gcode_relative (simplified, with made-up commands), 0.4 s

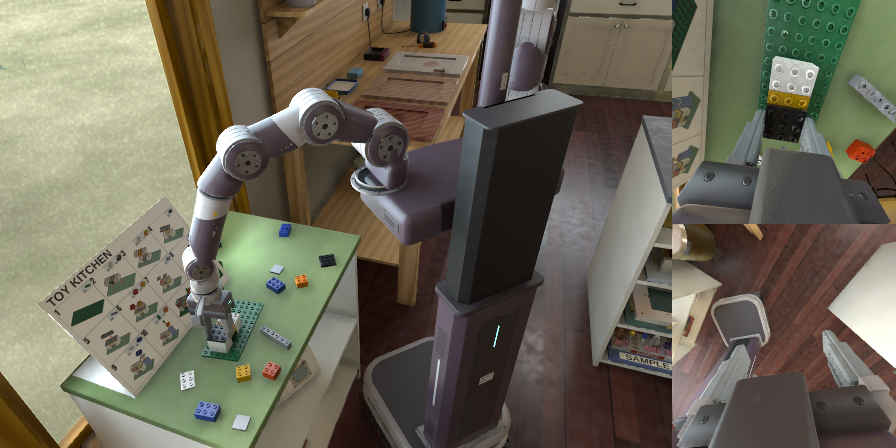R 262 -397 305, 0 0 -100, 0 -100 0, 94. L 80 624 58, 0 1 -100, -60 -80 -1, 46. Base. Camera -754 634 945, 74 -30 -60, -41 -91 -5

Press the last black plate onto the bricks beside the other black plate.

T1 G91 G1 X0.1 Y0.3 Z0.1
T2 G91 G1 X-0.6 Y0.4 Z0.7 A0.0 B0.0 C0.0 S56.4
